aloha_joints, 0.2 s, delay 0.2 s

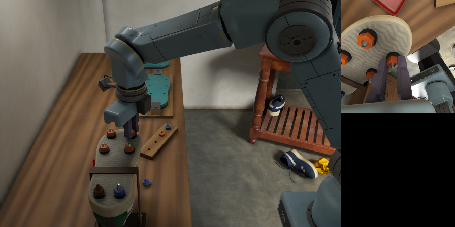R joints -11 29 -30 89 -7 78 164, 577 -87 204, 0 0 -100, -48 -88 0, 16. Torso joints 423. Camera 491 570 681, 0 -83 -55, -100 0 1
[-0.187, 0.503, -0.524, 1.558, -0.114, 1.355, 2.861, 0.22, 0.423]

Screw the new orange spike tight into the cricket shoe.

[-0.190, 0.504, -0.529, 1.558, -0.112, 1.356, 2.876, 0.43, 0.423]
